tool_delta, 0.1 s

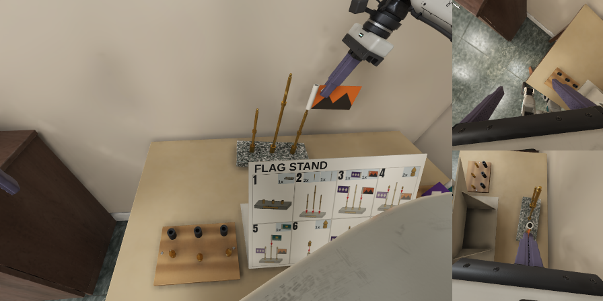R 292 298 528, -35 94 2, 5 0 100, 1. L -351 231 106, 0 100 1, 66 -1 75, 128. Base. Head -28 46. Camera 602, 0 72 69, 100 0 0

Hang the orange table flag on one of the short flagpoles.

R495508506500500500499 L500500500 B500500500 E500500
